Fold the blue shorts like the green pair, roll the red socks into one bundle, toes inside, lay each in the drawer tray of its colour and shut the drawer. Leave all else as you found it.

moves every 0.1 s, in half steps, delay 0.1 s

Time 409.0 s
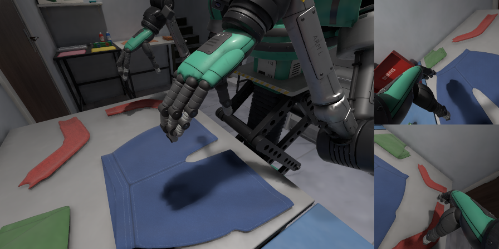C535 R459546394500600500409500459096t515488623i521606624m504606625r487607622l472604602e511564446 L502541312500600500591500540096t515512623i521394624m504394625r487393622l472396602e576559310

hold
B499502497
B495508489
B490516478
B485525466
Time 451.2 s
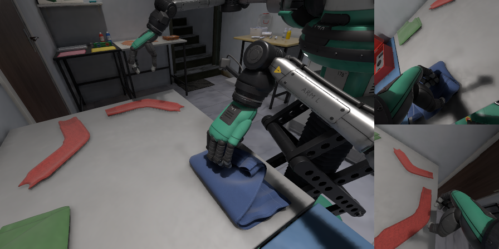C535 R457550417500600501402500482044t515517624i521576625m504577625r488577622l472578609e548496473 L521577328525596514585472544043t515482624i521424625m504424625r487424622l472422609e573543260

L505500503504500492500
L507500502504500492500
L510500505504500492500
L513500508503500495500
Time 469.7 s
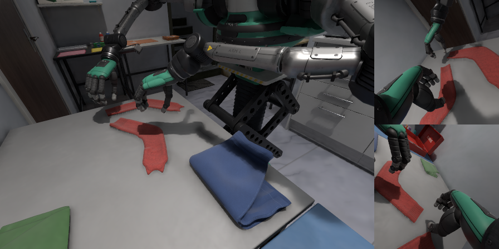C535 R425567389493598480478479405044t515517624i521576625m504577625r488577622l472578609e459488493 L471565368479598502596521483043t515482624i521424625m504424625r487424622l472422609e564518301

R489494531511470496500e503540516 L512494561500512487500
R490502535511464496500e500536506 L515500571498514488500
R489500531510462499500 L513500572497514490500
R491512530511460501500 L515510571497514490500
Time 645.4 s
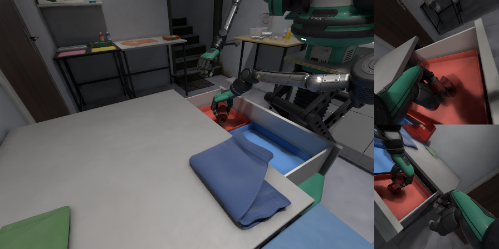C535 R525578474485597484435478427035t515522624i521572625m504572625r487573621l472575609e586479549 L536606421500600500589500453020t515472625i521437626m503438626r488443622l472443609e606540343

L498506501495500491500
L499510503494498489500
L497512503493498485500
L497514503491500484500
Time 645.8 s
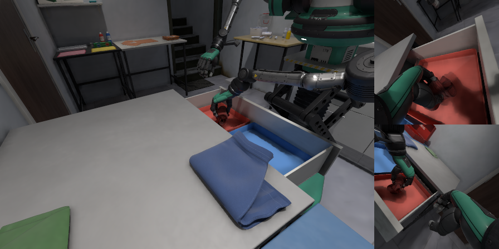C535 R525578474485597484435478427035t515522624i521572625m504572625r487573621l472575609e586479549 L536608421505600497589494454020t515472625i521437626m503438626r488443622l472443609e604539345

L494512502490500482500
L496514501492500482500
L497514503493500484500
L495516504491500484500
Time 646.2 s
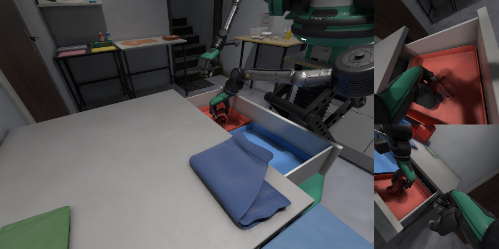C535 R525578474485597484435478427035t515522624i521572625m504572625r487573621l472575609e586479549 L535611422518598491587480455020t515472625i521437626m503438625r488443622l472443609e600538351

L493516504491500484500
L492516502491500484500
L492514502493500484500
L493512504493500485500
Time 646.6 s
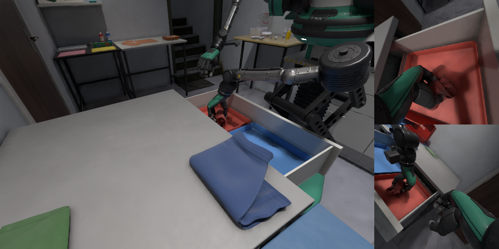C535 R525578474485597484435478427035t515522624i521572625m504572625r487573621l472575609e586479549 L534614422528595485584468457020t515472625i521437626m503438625r488443622l472443609e596538358

L495508504495500491500
L497506503496500495500
hold
L500502500499500498500
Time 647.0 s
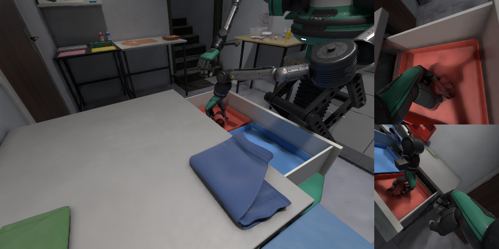C535 R525578474485597484435478427035t515522624i521572625m504572625r487573621l472575609e586479549 L533616423536592481581460458020t515472625i521437626m503438625r488443622l472443609e594537364

hold
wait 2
Lt500499500i500499500m500498500r499498500l500497501
Lt500510501i501488501m500487501r499490501l499487502
Lt500522500i500477500m501479501r499470501l499473501
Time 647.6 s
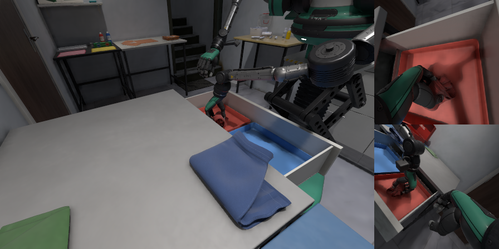C535 R525578474485597484435478427035t515522624i521572625m504572625r487573621l472575609e586479549 L533616423536591481581459458022t515473625i521436626m503437626r487442622l472440610e594537365

Lt500524499i500477500m501477500r500467499l499474499
Li500480498l501483497
Li500482498m500485498l502489497
Li500484498m500488499
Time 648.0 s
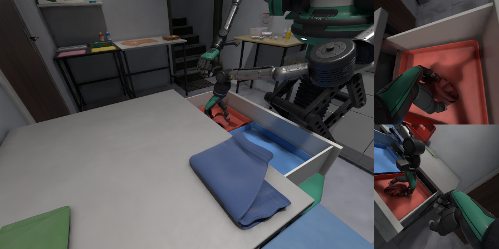C535 R525578474485597484436478427035t515522624i521572625m504572625r487573621l472575609e586479549 L533615423536591481581460458068t515498624i521415626m504414626r487409622l471412609e594537364

Li500486498m500489499l501497499
Li501488498l500498499
Li501489498l500499500
Li501491499
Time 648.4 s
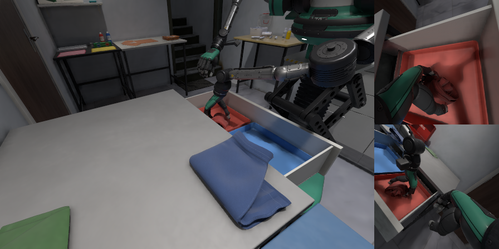C535 R525578474485597484435478427035t515522624i521572625m504572625r487573621l472575609e586479549 L533615423535592482581460458079t515499624i521407625m504405624r487407622l473406607e594537364

Lm499497501
L501510497499500498500
L501510497500500500500i501494499m499498501
L501510497501500502500i501495500m500499501
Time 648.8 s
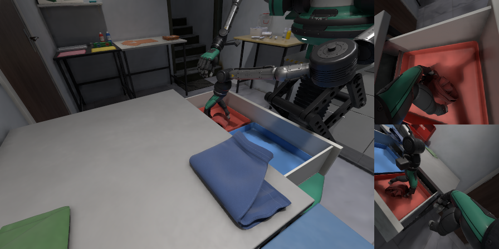C535 R525578474485597484435478427035t515522624i521572625m504572625r487573621l472575609e586479549 L533614423534592483582461457080t515499624i521405625m504405625r487407622l473406607e594537364

L503508497501500502500
L503506497501500504500i501496500m500499501
L501506497501500504500i501497499
L499504498501500504500i500498499e501496489
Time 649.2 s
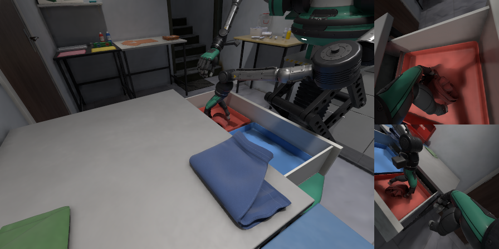C535 R525578474485597484435478427035t515522624i521572625m504572625r487573621l472575609e586479549 L533615423531594484583465457080t515499624i521404625m504406626r487407622l473406607e595538361

L499502498502500506500i500499500m500499500
L499500498502500506500i500501500m500499500
L502498499504500505500m500501500
L502498499504500507500i500503500
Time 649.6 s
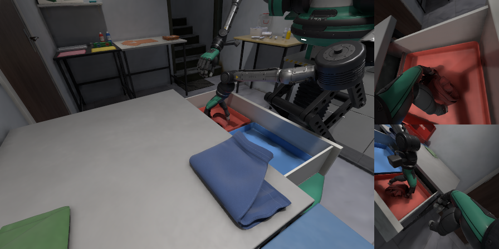C535 R525578474485597484435478427035t515522624i521572625m504572625r487573621l472575609e586479549 L533615423527595486585470456080t515499624i521404625m504406626r487407622l473406607e595538359

L500498500504500507500i500503500
L500498500502500508500
L500496500502500508500m500501499
L500498500502500508500
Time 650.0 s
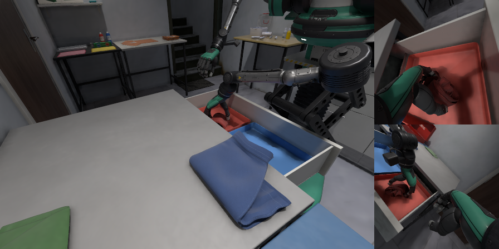C535 R525578474485597484435478427035t515522624i521572625m504572625r487573621l472575609e586479549 L533615423521597488586476455077t515499624i521407625m504407626r487407622l473406607e597538356

L500498500504500505500
L499498498503500503500
hold
hold
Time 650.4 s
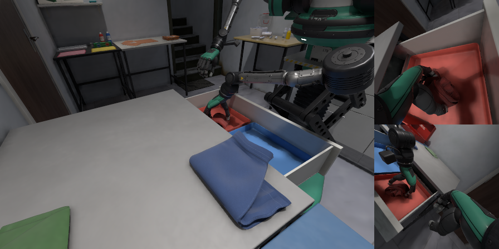C535 R525578474485597484435478427035t515522624i521572625m504572625r487573621l472575609e586479549 L532614423519598490587479455077t515499624i521407625m504408625r487407622l473406607e598539355

hold
L501494502501500502500
L498486501501500504500
L498476501502500506500
L497468499502500508500
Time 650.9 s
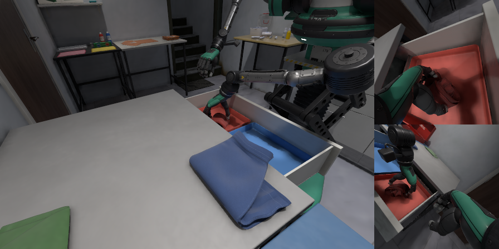C535 R525578474485597484435478427035t515522624i521572625m504572625r487573621l472575609e586479549 L532613423517598491587481455077t515499624i521407625m504408625r487407622l473406607e598539354

L500464500504500507500
L501464497504500507500
L502466499504500507500
L504466499502500508500
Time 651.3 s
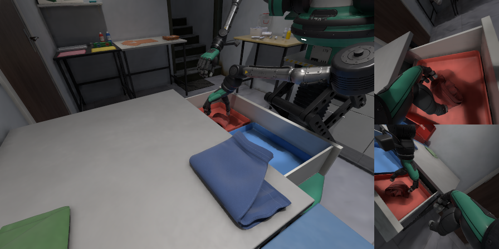C535 R525578474485597484435478427035t515522624i521572625m504572625r487573621l472575609e586479549 L532605423511599494588487454077t515499624i521407625m504408625r487407622l473406607e599537349

L504466499504500505500
L503466497504500505500e502486480
L503472497504500505500
L503480497501500504500
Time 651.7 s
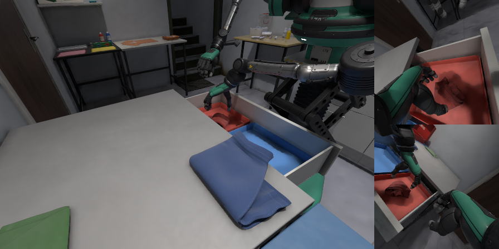C535 R525578474485597484435478427035t515522624i521572625m504572625r487573621l472575609e586479549 L533599423507600496588492454077t515499624i521407625m504408625r487407622l473406607e600536346

hold
hold
hold
L501486497500498500500t500496500i500505500m500503500r500503500l500501501
L499470492500494500500t500491500i500511500m500509500r500509500l500506502
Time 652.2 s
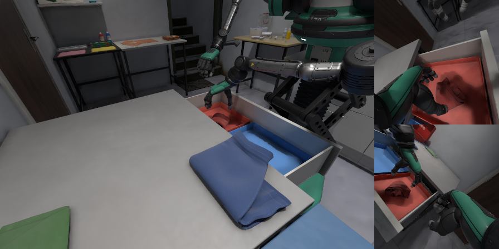C535 R525578474485597484435478427035t515522624i521572625m504572625r487573621l472575609e586479549 L533597423507600496588493454077t515499624i521407625m504408625r487407622l473406607e601534344

L496450482500492500500t500487500i500512500m500512500r500512500l500511502
L494440475500488500500t501491500i499505500m500502500r500507500l500507501
L491428465500486500500t500499500i500502500m500501500r500501500l499498499
L491426459500484500500t500498500i500502500m500503500r500502500l499496498
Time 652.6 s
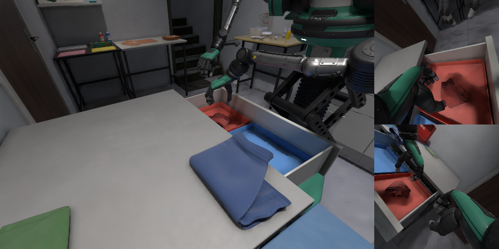C535 R525578474485597484435478427035t515522624i521572625m504572625r487573621l472575609e586479549 L532587419506600497591493460055t515487624i521418625m504416625r487418622l474419611e601531340

L491432452500484500500t500490499i500507500l499499498e503466470
L490448449499482498500t500499500i500502500m500501500l499495498
L487462441499482496500t500496500i500502500m500502500l499500498
L485470435499480496500t500504500i500498500m500501500
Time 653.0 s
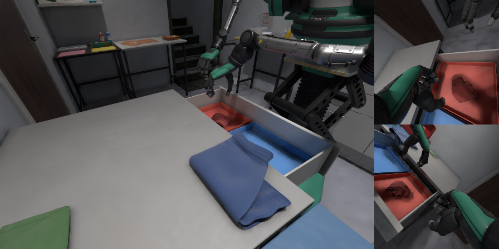C535 R525578474485597484435478427035t515522624i521572625m504572625r487573621l472575609e586479549 L530576411507600498595493470046t515482624i521423625m504420625r487420622l473417610e602526336

L485474427499480496500t500502500l500503500
L485476423499480498500
L484478417499480498500
L482482413499480496500
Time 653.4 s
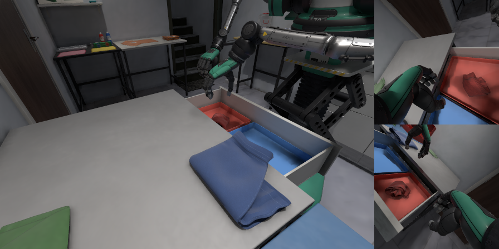C535 R525578474485597484435478427035t515522624i521572625m504572625r487573621l472575609e586479549 L527569395509600499598491485050t515485624i521421625m504420625r487420622l472418609e607522329

L481484409499480496500e521478474
L482484405499480496500
L482486405499480496500
L482490405499482496500
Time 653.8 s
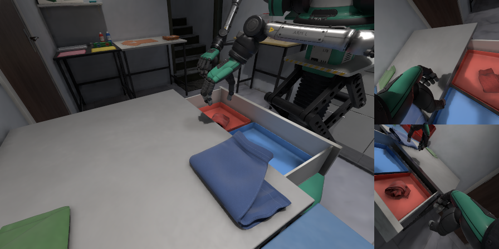C535 R525578474485597484435478427035t515522624i521572625m504572625r487573621l472575609e586479549 L523566376512599500599488499050t515485624i521421625m504420625r487420622l473418609e611519324

L480492406499482498500
L478494406499480498500
L479496410499480496500
L480498412499480496500
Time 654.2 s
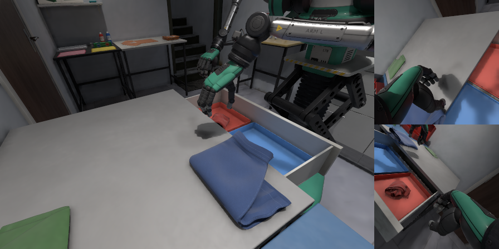C535 R525578474485597484435478427035t515522624i521572625m504572625r487573621l472575609e586479549 L519564357514599502598486512050t515485624i521421625m504420625r487420622l473418609e613517322

L481504416501480496500e501488496
L481510416501480497500
L480512414501480497500
L479516416501480496500
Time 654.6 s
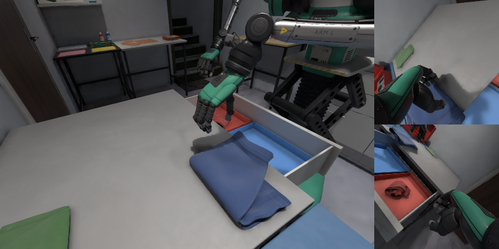C535 R525578474485597484435478427035t515522624i521572625m504572625r487573621l472575609e586479549 L515565340516599505595484526050t515485624i521421625m504420625r487420622l473418609e613515321

L479520416501480496500
L478522419499480496500
L480524426499482498500
L484522438499486498500
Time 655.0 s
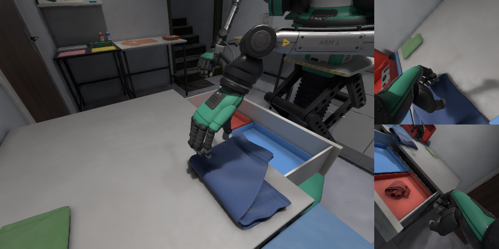C535 R525578474485597484435478427035t515522624i521572625m504572625r487573621l472575609e586479549 L511569323518598508590480539050t515485624i521421625m504420625r487420622l473418609e608516325

L488518451499490498500
L491512465499492498500
L494506483
hold
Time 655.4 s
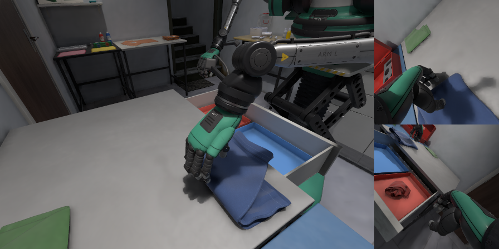C535 R525578474485597484435478427035t515522624i521572625m504572625r487573621l472575609e586479549 L508572315519598510587479544050t515485624i521421625m504420625r487420622l473418609e605516327

hold
hold
hold
L498504501t500495500i500505500m500505500r500505500l500505500
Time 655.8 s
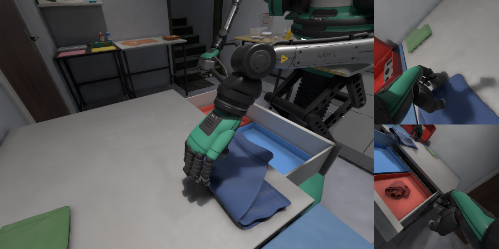C535 R525578474485597484435478427035t515522624i521572625m504572625r487573621l472575609e586479549 L508573314519598509587479545050t515485624i521421625m504420625r487420622l473418609e605516327

L497508499499500503500
L497512497m500505500r500505500l500504500
L496514495499500503500i500501500m500501500r500503500l500502500
L497518497499500503500t501489498i500505499m500502499l500502500
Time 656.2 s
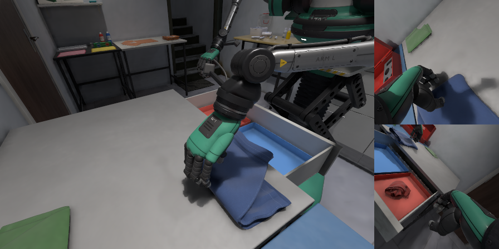C535 R525578474485597484435478427035t515522624i521572625m504572625r487573621l472575609e586479549 L507575313518598509587480545040t515481624i521426625m504426625r487426622l473423609e605517328

L497518497499500504500t500499500i500500501m500500501
L499520496t501492499i500504500m500503500
L499518496499500503500t499504501i500499500m500501500
L500518500497500503500i500499500
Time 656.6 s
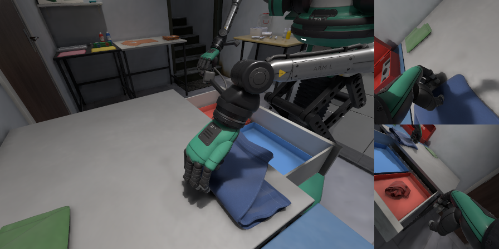C535 R525578474485597484435478427035t515522624i521572625m504572625r487573621l472575609e586479549 L507578313516598508587482545031t516474623i521429625m504428625r487426622l473425609e605518328

L502518499m500499500
L502516499
L502510499t500501500
L500504500
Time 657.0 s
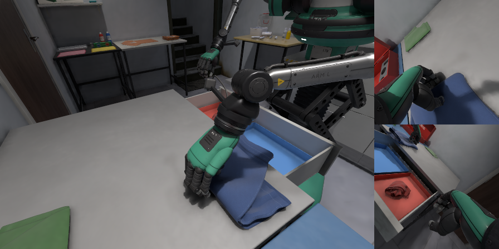C535 R525578474485597484435478427035t515522624i521572625m504572625r487573621l472575609e586479549 L507582313515599507588484545037t515479624i521427625m504427625r487426622l473425609e605520329

L500502500
hold
Lt500501500
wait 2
L500504500
hold
L503504501
hold
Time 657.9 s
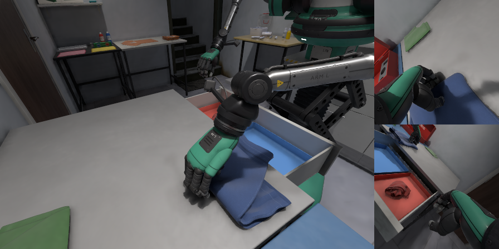C535 R525578474485597484435478427035t515522624i521572625m504572625r487573621l472575609e586479549 L507582313514599507588484545037t515479624i521427625m504427625r487426622l473425609e605520329

L502504499500500500500
Lt501501501
Lt500498500i500502500m500502500r500503500l500502500
L504504501501500497500t500495500i500505500m500504500r500505500l500505500
L505504503503500495500t500495500m500504500r500505500
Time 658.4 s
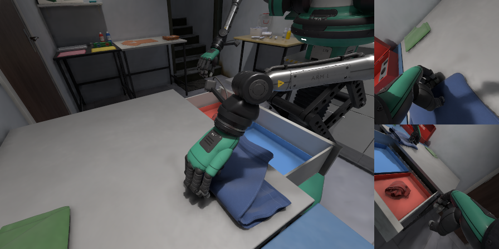C535 R525578474485597484435478427035t515522624i521572625m504572625r487573621l472575609e586479549 L507582313514599507588485545037t515479625i521427625m504428625r487427622l473425609e606520329

L508504504503500495500t500495500i500505500m500504500r500505500l500505500
L508504504502500493500t500495500i500505500m500504500r500505500l500505500
L508504504504500492500t500495500i500505500m500504500r500505500l500505500
L505504503504500492500t500495500i500505500m500504500r500505500l500505500
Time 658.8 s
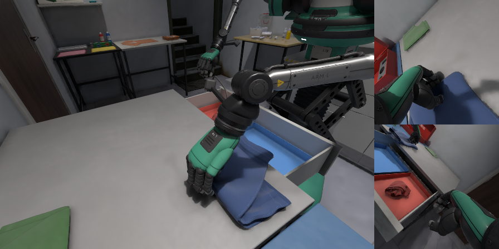C535 R525578474485597484435478427035t515522624i521572625m504572625r487573621l472575609e586479549 L508582313517598508587481545025t515473624i521434625m504433625r487435622l472433609e605520329

L507504502504500492500t500495500i500505500m500504500r500505500l500505500
L508502504504500492500t500495500i500505500m500504500r500505500l500505500
L508502504504500492500t500494500i500506500m500505500r500506500l500505500
L505502503504500492500t500493499i500506499m500505500r500506500l500505500
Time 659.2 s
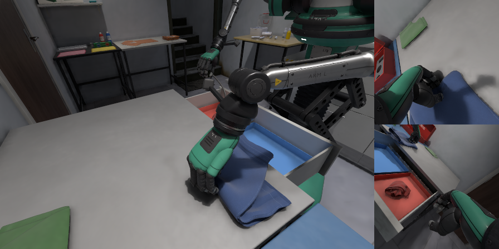C535 R525578474485597484435478427035t515522624i521572625m504572625r487573621l472575609e586479549 L509582314521597511586476545018t515470625i521438626m504437625r487439622l472438609e604519330

L505502503504500492500t500492499i500507499m500505500r500506499l500506500
L504502501503500495500t500497499i500507499m500506500r501507499l500506500
L503502501m500506499r501507499l500506500
Li500507499m500506499l500506500
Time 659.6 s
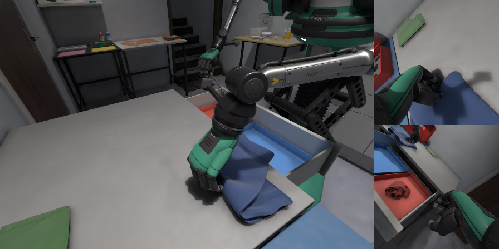C535 R525578474485597484435478427035t515522624i521572625m504572625r487573621l472575609e586479549 L510582314525596513585471544011t515468625i521442626m504442626r487446622l472445609e602519332

Li500507499m500506499r500505500
Li500507499m500506500
L500500500i500507498m500506499
Lt500493499i499504499m500502499
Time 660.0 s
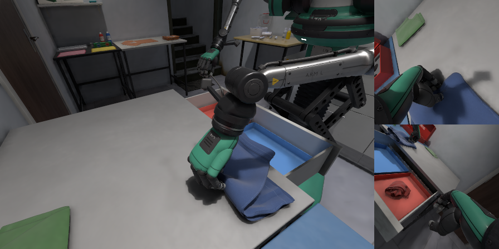C535 R525578474485597484435478427035t515522624i521572625m504572625r487573621l472575609e586479549 L510582314526596513585471544009t515472626i522447626m504448626r487451622l472451610e602519332

Lt501480495i499509497m501504497
Lt503468489i498515494m501507496
Lt504461483i498520491m501511495
Li497520491m501511494
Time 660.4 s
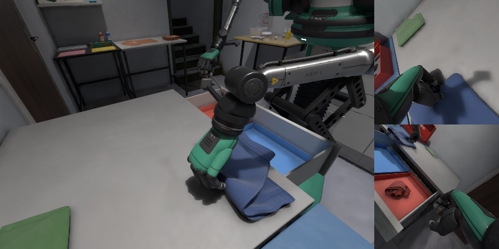C535 R525578474485597484435478427035t515522624i521572625m504572625r487573621l472575609e586479549 L510582314526596513585471544005t515468625i522449626m504448626r487452622l472451609e602518332

hold
L502498499m500512494
L502492499
L502486499t504463483
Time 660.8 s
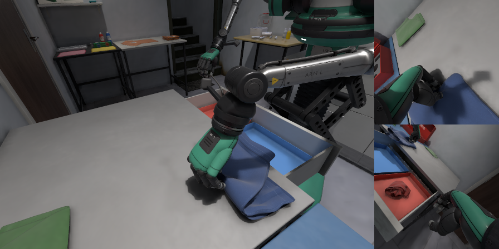C535 R525578474485597484435478427035t515522624i521572625m504572625r487573621l472575609e586479549 L510582314526596513585471544004t514467625i521449626m503448626r487452622l472451610e602518332

L500480500i498521490m503512494e506486492
L501476502499500503500
L501474502
L502476499
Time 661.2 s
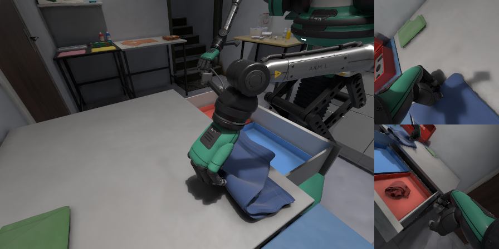C535 R525578474485597484435478427035t515522624i521572625m504572625r487573621l472575609e586479549 L510578315525596513585472544004t514467625i521449626m502449626r487452622l472451610e603516329

L500476500499500503500
L500476500
L502476499
L500478500
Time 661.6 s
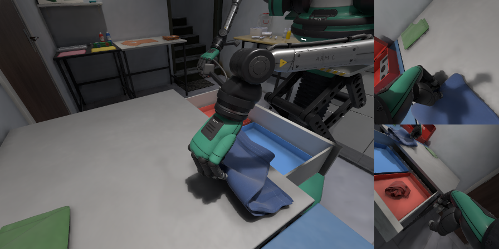C535 R525578474485597484435478427035t515522624i521572625m504572625r487573621l472575609e586479549 L510574315524596512585473545004t514467625i521449626m502449626r487452622l472451609e604515328

L501484502
L501492502500500500500
hold
hold
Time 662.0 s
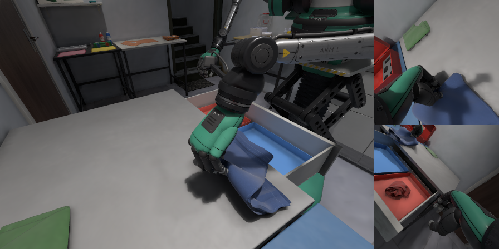C535 R525578474485597484435478427035t515522624i521572625m504572625r487573621l472575609e586479549 L510571315524596512586474545004t514467625i521449626m502449626r487452622l472451609e605514327

L502494499
L503486501499500503500
L503474503
L505468503499500503500
L505462503499500503500
